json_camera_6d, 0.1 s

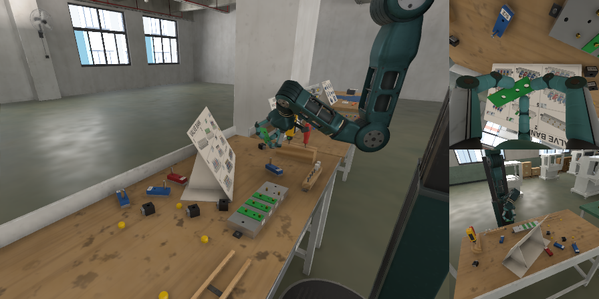R 163 -32 878, -35 66 66, -71 28 -65, 31, tips 0 -26 136, 18 10 136, -21 12 136. Base. Camera 493, 1 -93 -38
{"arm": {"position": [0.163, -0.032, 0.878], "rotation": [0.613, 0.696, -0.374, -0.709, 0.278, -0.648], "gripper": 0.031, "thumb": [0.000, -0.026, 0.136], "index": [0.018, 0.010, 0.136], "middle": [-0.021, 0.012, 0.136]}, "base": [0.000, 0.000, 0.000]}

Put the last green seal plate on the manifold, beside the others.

{"arm": {"position": [0.176, 0.014, 0.841], "rotation": [0.854, 0.443, -0.273, -0.463, 0.409, -0.786], "gripper": 0.016, "thumb": [0.000, -0.021, 0.133], "index": [0.019, 0.008, 0.136], "middle": [-0.015, 0.005, 0.132]}, "base": [0.000, 0.000, 0.000]}
